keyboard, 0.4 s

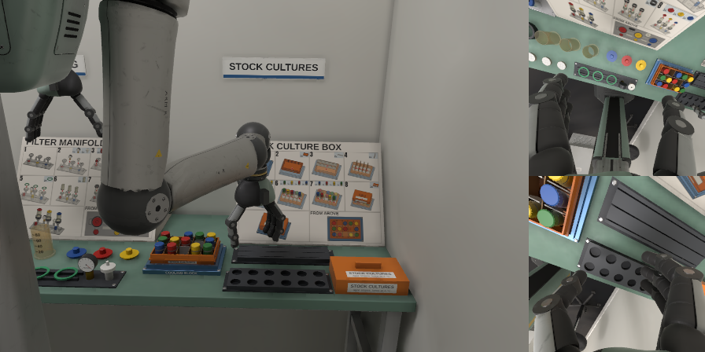R -17 424 829, 2 100 2, 87 -3 49, 77, tips 0 -53 145, 23 42 147, 0 42 147, -23 43 147. L -463 195 901, 0 100 0, 98 0 19, 126, tips 0 76 145, 23 -74 147, 0 -74 147, -23 -74 147. Base. Camera 529, 0 32 95, 100 -1 0

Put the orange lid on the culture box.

R> d91 f1 s10 i1 q26 l1 x30 thumb 0 11 0 index 0 -14 0 middle 0 -13 0 ring 0 -14 0
